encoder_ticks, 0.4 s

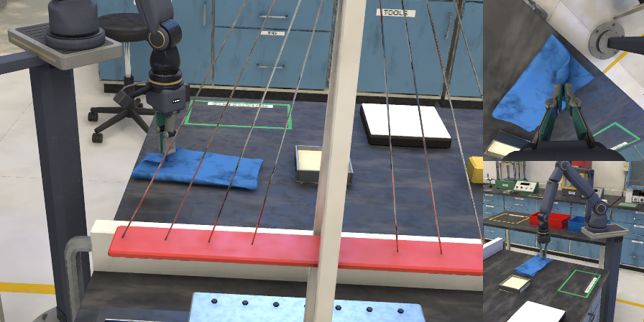R joints 13 39 14 123 -26 20 -63, 453 -7 865, 0 0 -100, -100 7 0, 4. Camera 1433 -734 1467, -64 61 -46, 68 74 3
2197,2496,2208,3447,1749,2281,1328,4

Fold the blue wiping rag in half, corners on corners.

2190,2499,2198,3457,1743,2267,1335,0
